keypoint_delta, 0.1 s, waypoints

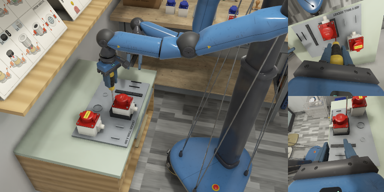R -59 861 1105, -8 64 -76, -99 0 11, 47. L -152 795 912, -1 100 0, -64 0 -77, 30. Base. Camera 1025, -1 69 72, 100 1 0

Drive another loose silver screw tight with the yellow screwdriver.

R499500499501500501501501500 L499502499514501531486501470 B500500500
